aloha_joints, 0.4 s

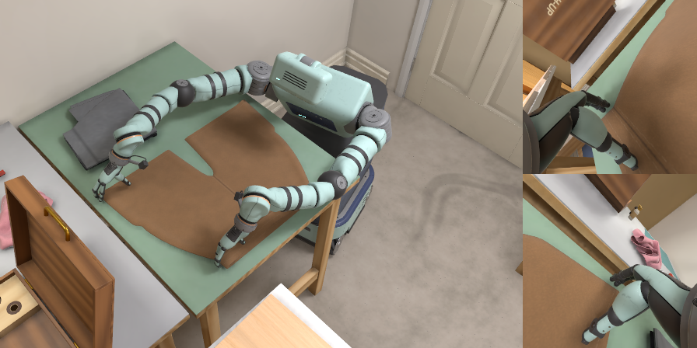R joints 124 61 -78 43 -128 84 -169, 825 -372 21, -3 1 -100, 92 -40 -3, 81, tips 13 -10 103, 18 89 104, 3 90 105. L joints 117 27 -33 43 75 -97 45, 818 61 19, -3 1 -100, -97 26 3, 81, tips 13 10 103, 18 -89 104, 3 -90 105. Torso joints 9. Base. Camera 1471 549 1392, -54 -32 -78, -52 85 1
[2.046, 0.473, -0.576, 0.745, 1.314, -1.700, 0.792, 1.00, 0.013, 0.010, 0.103, 0.018, -0.089, 0.104, 0.003, -0.090, 0.105, 2.165, 1.061, -1.361, 0.752, -2.240, 1.470, -2.948, 1.00, 0.013, -0.010, 0.103, 0.018, 0.089, 0.104, 0.003, 0.090, 0.105, 0.009, 0.000, 0.000, 0.000]

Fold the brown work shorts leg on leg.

[2.030, 0.475, -0.578, 0.759, 1.308, -1.693, 0.795, 1.00, 0.013, 0.010, 0.103, 0.018, -0.089, 0.104, 0.003, -0.090, 0.105, 2.163, 1.062, -1.361, 0.758, -2.241, 1.469, -2.943, 1.00, 0.013, -0.010, 0.103, 0.018, 0.089, 0.104, 0.003, 0.090, 0.105, 0.009, 0.000, 0.000, 0.000]
